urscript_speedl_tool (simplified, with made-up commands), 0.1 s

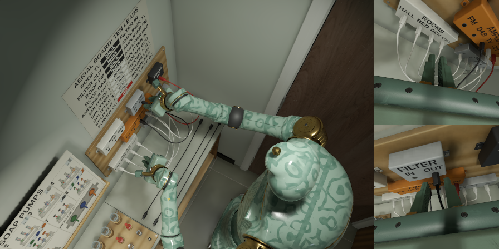R -177 1185 641, -64 69 33, 47 1 88, 28. L -197 1316 439, -50 63 60, 37 -48 80, 8. Base. Camera 1593, -2 91 42, 100 2 0

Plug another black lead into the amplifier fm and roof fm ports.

right: speedl(in_tool([-0.052, 0.078, -0.124, 0.20, -0.07, 0.27]), a=5)
right: rq_move(234)
left: speedl(in_tool([0.038, -0.104, -0.025, 0.44, 0.05, 0.20]), a=5)
left: rq_move(234)
set_base([0.000, 0.000, 0.00])
